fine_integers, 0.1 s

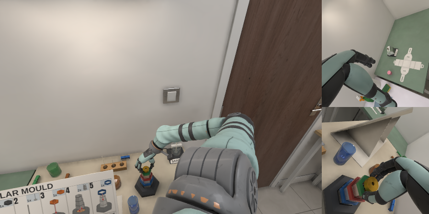R 263 -473 142, -1 -1 -100, 78 63 -1, 32, tips 12 17 105, 20 61 106, 6 61 105. L 308 469 597, 0 0 -100, -100 0 0, 81, tips 13 10 103, 18 -89 104, 3 -90 105. Base. Head -67 33. Camera 27 -82 788, 32 -77 -55, -92 -39 0
26303,-47271,14188,-13572,-28290,126,3171,1232,1710,10458,2025,6136,10551,563,6145,10527,30772,46908,59702,-22193,22230,3,8060,1267,1033,10331,1782,-8903,10426,341,-8952,10525,0,0,0,-11740,5845

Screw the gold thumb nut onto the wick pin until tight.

26195,-47180,14291,-6732,-30674,134,2550,1232,2310,10458,2025,5536,10551,563,5645,10527,30538,46874,59742,-22189,22227,5,8060,1267,1033,10331,1782,-8903,10426,341,-8952,10525,-28,-6,2,-11724,5842
